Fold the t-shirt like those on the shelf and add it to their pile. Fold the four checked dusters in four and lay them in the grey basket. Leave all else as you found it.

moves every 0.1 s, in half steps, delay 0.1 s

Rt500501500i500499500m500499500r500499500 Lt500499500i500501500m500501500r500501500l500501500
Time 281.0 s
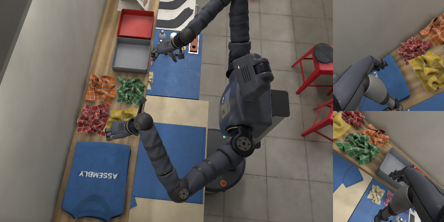C567 R500820456500600500400500509096t515488623i521606624m504606625r487607622l472604602e583741502 L455796345500600500600500491096t515512623i521394624m504394625r487393622l472396602e516789282

R504502506t500509501i500491501m500491500r500491500l500493504 L508504507500504500500t500491501i500509501m500509500r500509500l500507504
R509508516t500511501i500487501m500488500r500488500l500491505 L520508515500508500500t500489501i500513501m500512500r500512500l500508504
R515512524t500515501i500486501m500488500r500488500l501491504 L531512521500512500500t500485501i500514501m500512500r500512500
R519512530t500513500i500488500m500488500r500488500l501490504 L537514527500514500500t500487500i500512500m500512500r500512500l501507503
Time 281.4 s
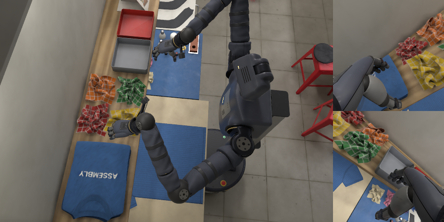C567 R501821458500600500400500510084t515497624i521595625m504597625r488597622l472597606e584742503 L458798347500600500599500486084t515503624i521405625m504403625r488403622l472402606e516789282

R522512535t500513500i500488500m500488500r500488500l500492503 L542516531500516500500t500487500i500512500m500512500r500512500l501508503
R523514537t500513500i500489500m500488500r500488500l500487502 L546518533500518500500t500487500i500511500m500512500r500512500l500515503
R524516540t500513500i500488500m500488500r500488500l500487501 L547520535500520500500t500487500i500512500m500512500r500512500l500516501
R524516540t500511500i500488500m500488500r500488500l500490500 L548522538500522500500t500489500i500512500m500512500r500512500l500512500
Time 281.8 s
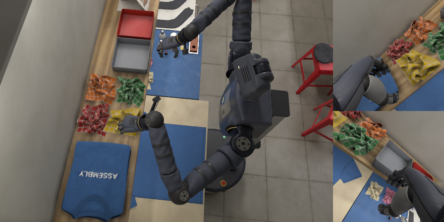C567 R506824466500600500400500509054t515513624i521580626m504583625r488583622l473584610e591749509 L468802354499600500596500474054t515487624i521420626m504418625r488417622l473415610e517792281

R526518543t500509500i500494500m500489500r500490500l500491499 L550524538501522498500t500491500i500506500m500511500r500511500l500509500
R528520543t500502500i500495500m500495500r500495500l500497499 L550524538501522498500t500498500i500505500m500505500r500505500l500505500
R528520541t500502500m500497500r500497500l500496500 L550524538500522500500t500498500m500503500r500503500
R526520541t500501500i500496500 L548526538500522500500t500499500i500504500
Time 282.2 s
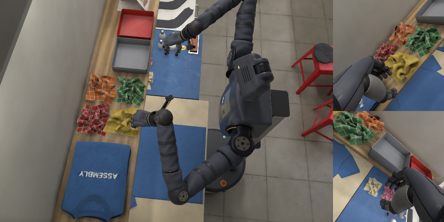C567 R512828475500600500400500509034t515522624i521571626m504571625r488572622l472574609e602759515 L479807362500600500591500458034t515478624i521429626m504429625r488429622l473427609e516795281

R524520540t501509498i500494499m500497499 L543528536500522500500t500491498i500506499m500503499
R525522538t500503500i500499500m500499500 L539530534501522498500t500497500i500501500m500501500
R524522536t500499500i500502500 L535534533501524498500t500501500i500498500e497514503
R523524533t499496501 L531536532500524500500t500504501
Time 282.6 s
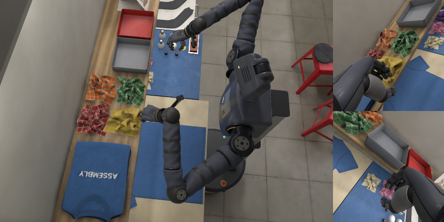C567 R518833484500600500400500509026t515527624i521567625m504569625r488571622l472573610e612761514 L488813370500600500582500443026t515473624i521433625m504431625r488429622l473427609e515798283

R522524529 L528540531500524500500
R521524524 L526546534500524500500
R518528521 L524552534500524500500
R515532518 L523556533500526500500
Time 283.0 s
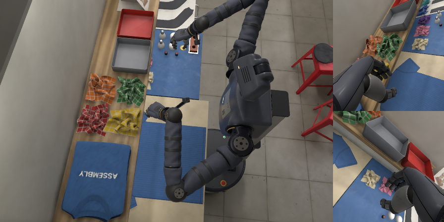C567 R522838490500600500400500510031t515523624i521570625m504570625r488571622l472572610e617759511 L495823377500600499570500429031t515477624i521430625m504430625r488429622l473427609e514803284

R516534516500498500500 L523560533501526498500
R516538514 L523562531503526499500
R516544514500496500500 L523562531502526501500
R514550513500496500500 L524562529500526500500
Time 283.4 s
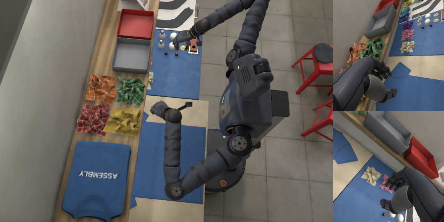C567 R526847493500600500400500508031t515523624i521570625m504570625r488571622l472572610e619760511 L500836385500600500554500416032t515477624i521430625m504430625r488429622l473427609e514811287

R514552513500496500500 L524560529500526500500
R515554511500494500500 L524560529500524500500
R515556511500494500500 L525558525500522500500
R515556511500494500500 L526552522500522500500
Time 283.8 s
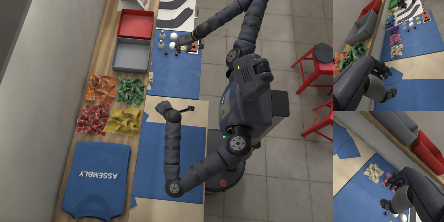C567 R529858496500600500400500504031t515523624i521570625m504570625r488571622l472572610e618765514 L505850391500600500537500407032t515477624i521430625m504430625r488429622l473427609e514819290

R515556511500494500500 L529550520500520500500e503522510
R514556509500494500500 L533548520502520501500
R512554508500494500500 L538548519502520501500
R512554508502494501500 L543548517500518500500
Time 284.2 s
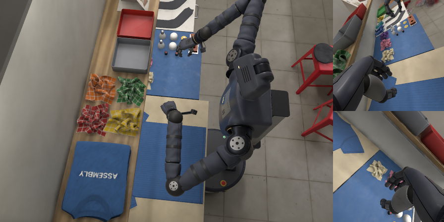C567 R532871499500600499400500499031t515523624i521570625m504570625r488571622l472572610e617772517 L512861396500600500522500402032t515477624i521430625m504430625r488429622l473427609e514825293

R510550508502494501500 L545548516500518500500
R510546508500494500500 L549548517500520500500
R511540506500494500500 L549548517500518500500
R509536505501496498500 L550546515500518500500
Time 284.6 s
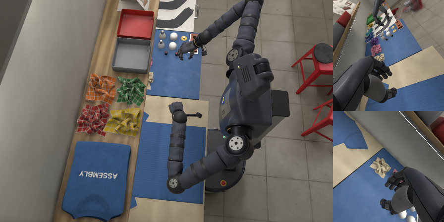C567 R535882500500600500400500495031t515523624i521570625m504570625r488571622l472572610e615779520 L522872399500600500507500400032t515477624i521430625m504430625r488429622l473427609e516832296

R507530504500498500500 L552544514500518500500
R505524504500498500500e503522503 L551542513500516500500
R503516503500498500500 L549540512501516498500
L543538510500514500500
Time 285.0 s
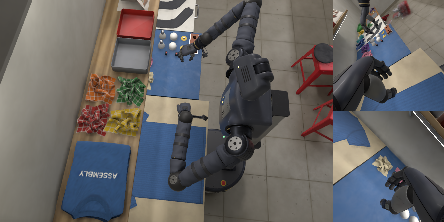C567 R536888501500600500400500492032t515523624i521570625m504570625r488571622l472572610e615784521 L533882403500600500494500400032t515477624i521430625m504430625r488429622l473427609e518839300

L539534509500512500500
L537530508500512500500
L529524508500510500500
L523520506500508500500
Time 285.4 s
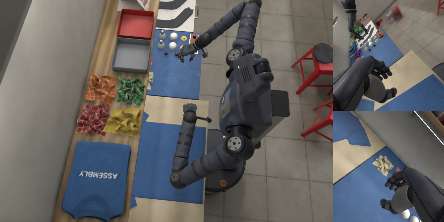C567 R536889501500600500400500492032t515523624i521570625m504570625r488571622l472572610e615785521 L542889405500600500485500401032t515477624i521430625m504430625r488429622l473427609e520844303

L516512503
hold
hold
L500500500
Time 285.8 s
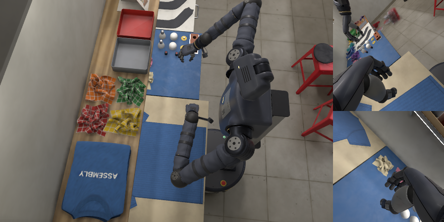C567 R536889502500600500400500492032t515523624i521570625m504570625r488571622l472572610e615785521 L545891405500600500482500402032t515477624i521430625m504430625r488429622l473427609e521846305

hold
R499500497498502499500
R499500491494504500500
R500498487489506501500
R499496483485508499500
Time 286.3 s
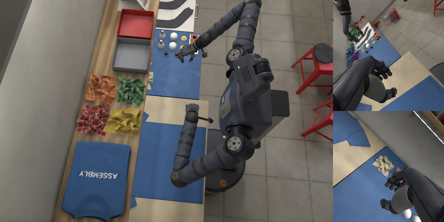C567 R536889500500600496400500494032t515523624i521570625m504570625r488571622l472572610e615785521 L545891405500600500482500402032t515477624i521430625m504430625r488429622l473427609e521846305

R497496478481512500500
R496496473475514498500
R495494471471516499500
R495492466467520497500e489494502
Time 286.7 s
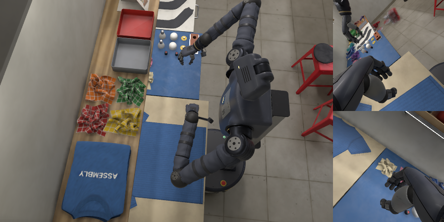C567 R536888495500598480400501504032t515523624i521570625m504570625r488571622l472572610e614785521 L545891405500600500482500402032t515477624i521430625m504430625r488429622l473427609e521846305

R493490464463524496500e489496502
R495488460460526495500e489496502
R493484459455528495500
R491480459451530494500
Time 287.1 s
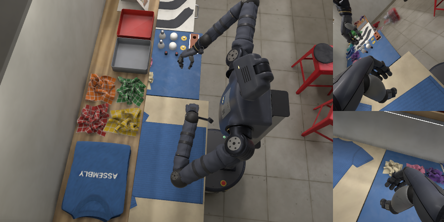C567 R534885485496588453403507521032t515523624i521570625m504570625r488571622l472572610e612784522 L545891405500600500482500402032t515477624i521430625m504430625r488429622l473427609e521846305

R488476460448532491500
R486472459444534489500e482498502
R484470461441536488500e489504502
R482466466437538487500e489504502
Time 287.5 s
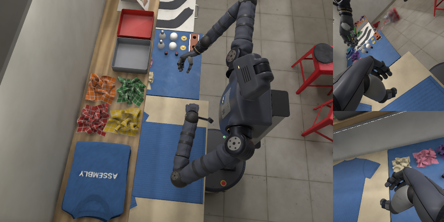C567 R530878475485563424411526539032t515523624i521570625m504570625r488571622l472572610e609783522 L545891405500600500482500402032t515477624i521430625m504430625r488429622l473427609e521846305

R481464470432538483500
R479462476430540482500
R476462483427542479500
R475462492423542478500e484504503
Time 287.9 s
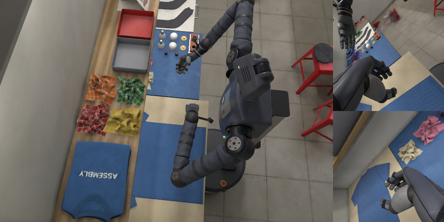C567 R525869469464521409429558541032t515523624i521570625m504570625r488571622l472572610e606784523 L545891405500600500482500402032t515477624i521430625m504430625r488429622l473427609e521846305

R475462500421542477500e482504502
R476466509417542478500e482504504
R477470518415542477500e482510502
R479474525413542477500e482508502
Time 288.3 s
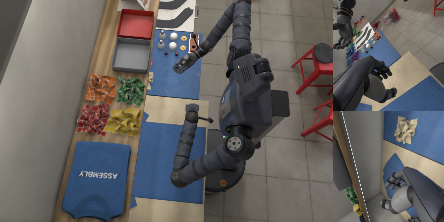C567 R518859470436476427451586514032t515523624i521570625m504570625r488571622l472572610e602785523 L545891405500600500482500402032t515477624i521430625m504430625r488429622l473427609e521846305

R481478531410542478500e487512502
R482484540405544480500e487518502
R479490550398550484500e486524504
R473498554408556492500e488538504
